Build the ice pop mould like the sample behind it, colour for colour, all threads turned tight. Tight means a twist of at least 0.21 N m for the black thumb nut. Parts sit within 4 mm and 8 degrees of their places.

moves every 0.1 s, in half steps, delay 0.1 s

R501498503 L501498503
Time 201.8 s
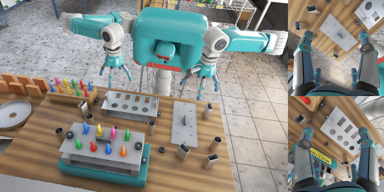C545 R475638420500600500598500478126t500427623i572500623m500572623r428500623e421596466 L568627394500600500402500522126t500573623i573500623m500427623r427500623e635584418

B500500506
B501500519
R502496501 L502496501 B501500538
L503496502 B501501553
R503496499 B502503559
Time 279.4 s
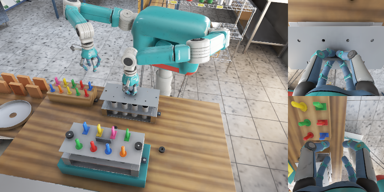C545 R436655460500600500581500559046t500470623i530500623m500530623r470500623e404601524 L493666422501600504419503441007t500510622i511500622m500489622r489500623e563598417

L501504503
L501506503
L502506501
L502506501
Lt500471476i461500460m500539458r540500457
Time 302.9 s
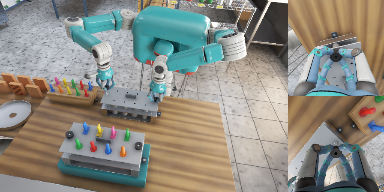C545 R460663429500600500515500599022t500483622i517500622m500518622r482500622e415611485 L527672418500600500537500407021t500517622i517500622m500482621r482500622e591586407

hold
hold
R498510499
R497520498
R498524499
R500520500
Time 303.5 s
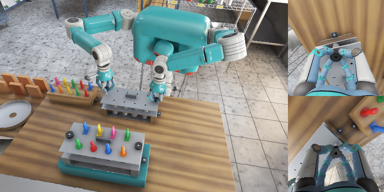C545 R460666428500600500515500599022t500483622i517500622m500518622r482500622e415613485 L527672418500600500537500407021t500517622i517500622m500482621r482500622e591586407

R499514502t500520488r526500484
R499510502
R501510503
R502510501
R502508501
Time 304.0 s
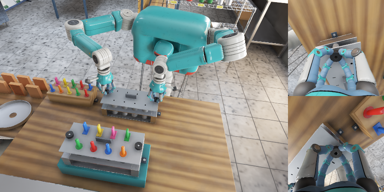C545 R459670428500600500515500599022t500483622i517500622m500518622r482500622e415615485 L527672418500600500537500407021t500517622i517500622m500482621r482500622e591586407

R500504500
R502500501
Rt500520488i472500482m500472482r527500483 Lt500482490i470499479m501528482r528499482
Li470499479m501528482r528499482
Li470499479m501528482r528499482
R502500501498506499500 L499500502500508500500i470499479m501528482r528499482
R502500501498544499500 L499500502500544500500i470499480m501527483r528499482
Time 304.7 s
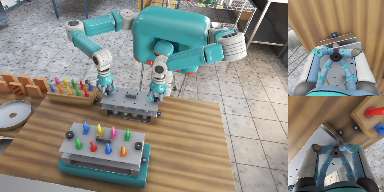C545 R459672428500600500515500599021t500483622i518500622m500518622r483500622e415616485 L527672418500600500537500407021t500517622i517500622m500482621r482500622e591586407

R502500501501584498500 L499500502500584500500i470499480m501527483r528499482
R502500501501604498500 L499500502500604500500i470499480m501527483r528499482
R502500501500608500500e502498497 L499500502500608500500i470499480m501527483r528499482
R502500501500608500500 L499500502501608498500i471499480m501527483r528499482
R502500501501608498500 L499500502501608498500i471499480m501527483r528499482
